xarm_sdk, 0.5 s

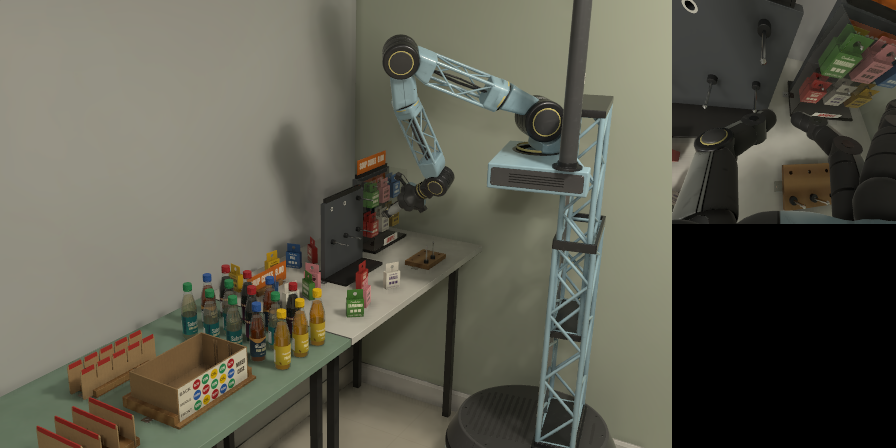R 577 -41 1028, 75 -35 -56, -25 -94 24, 17, tips 0 -22 176, 30 121 160, 0 19 178, -30 125 157. Base. Camera -307 2625 1901, 36 -88 -31, -92 -38 0
arm.set_servo_cartesian([577.0, -41.0, 1027.8, 156.7, -52.1, 3.7])
arm.set_gripper_position(97)
arm.move_thumb(0.0, -21.8, 176.2)
arm.move_index(30.3, 120.9, 160.5)
arm.move_middle(0.0, 18.9, 178.4)
arm.move_ring(-30.3, 125.0, 156.8)
base.move(0.0, 0.0, 0.0)

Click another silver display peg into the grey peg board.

arm.set_servo_cartesian([536.3, -58.9, 988.7, 159.1, -30.4, 0.7])
arm.set_gripper_position(96)
arm.move_thumb(0.0, -21.7, 176.3)
arm.move_index(30.3, 124.6, 157.6)
arm.move_middle(0.0, 18.8, 178.4)
arm.move_ring(-30.3, 123.8, 157.7)
base.move(-0.1, 0.0, 0.0)
